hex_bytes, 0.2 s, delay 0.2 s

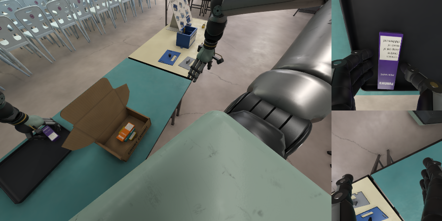R 206 423 536, 0 100 0, -79 0 -62, 126, tips 0 -75 145, 23 74 147, 0 74 147, -23 74 147. L -655 593 232, -1 100 0, -54 -1 -84, 51, tips 0 35 145, 23 -33 147, 0 -34 147, -23 -33 146. Base. Head -38 57. Camera 615, 0 84 54, 100 0 0

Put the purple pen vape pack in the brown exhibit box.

8008008008008008000008008008008008008008008008008008008008077F8819800800800C4B8007A380180085D80080086080180085B800800800800800800
